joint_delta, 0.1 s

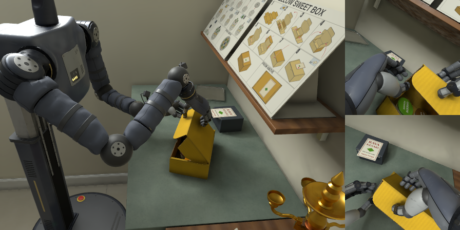R joints 53 10 -49 94 37 -91 56, 559 38 165, -19 26 -95, 98 11 -16, 52, tips 16 13 125, 21 80 125, 4 80 126, -12 81 122, -27 82 109. L joints 1 19 -40 114 -61 -57 145, 537 112 121, 87 -42 -25, -47 -86 -21, 11, tips 16 -32 124, 22 -60 126, 4 -57 125, -13 -51 119, -28 -57 110. Torso joints 767. Base. Camera 547 -841 717, -7 85 -53, 99 11 4

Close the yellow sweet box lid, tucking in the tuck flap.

R479510487525462522517499t497501500i500500500m500500500r500500500l500500500 L450553513567504492508511t499505500i500495500m500493500r500489501l500492500 T502 B500500500
